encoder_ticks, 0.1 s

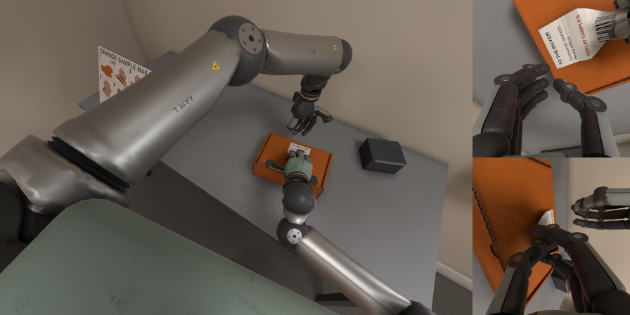R joints 24 17 -74 110 65 -58 10, 566 7 131, 87 13 -47, 48 -5 87, 0, tips 0 0 144, 23 -16 138, 0 11 149, -23 -14 138. L joints 99 -8 -133 43 -62 38 115, 679 34 146, 1 -1 -100, -84 54 -1, 5, tips 0 12 145, 23 -11 147, 0 -11 146, -23 -11 147. Torso joints 754. Base. Head 24 54. Camera 122 29 691, 53 24 -81, 41 -91 0
2322,2239,1211,3305,2784,1389,2158,0,0,0,144,23,-16,138,0,11,149,-23,-14,138,3180,1957,530,2542,1343,2480,3359,5,0,12,145,23,-11,147,0,-11,146,-23,-11,147,754,0,0,2048,2322,2667

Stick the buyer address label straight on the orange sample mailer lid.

2323,2230,1217,3306,2793,1358,2146,0,0,19,133,23,-16,138,0,-28,125,-23,-15,138,3170,1976,586,2571,1313,2422,3352,5,0,12,145,23,-11,146,0,-11,146,-23,-10,146,754,0,0,2048,2320,2667
